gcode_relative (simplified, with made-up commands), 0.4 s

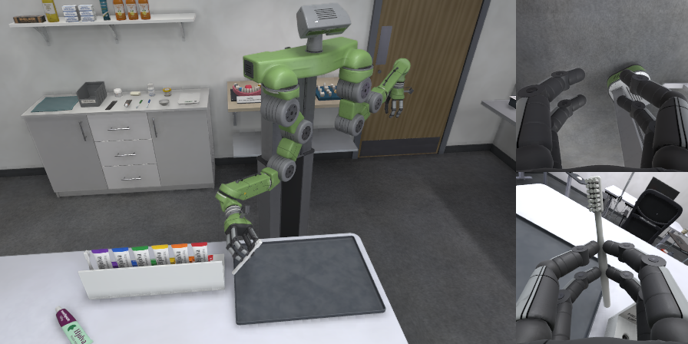R 379 -550 150, 92 -28 -26, -16 -90 41, 2, tips 18 -10 146, 18 9 147, -18 12 146, -18 -9 147. L -16 648 187, 0 0 -100, 86 -51 0, 40, tips 18 28 147, 18 -28 147, -18 -28 146, -18 28 147. Base. Camera 1089 -971 1005, -70 46 -55, 56 83 -1

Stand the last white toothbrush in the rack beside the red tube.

T1 G91 G1 X-73.6 Y-57.8 Z4.2 A17.0 B-17.0 C-12.5 S0.0
T2 G91 G1 X-0.2 Y0.4 Z-0.2 A0.0 B0.0 C0.0 S40.0
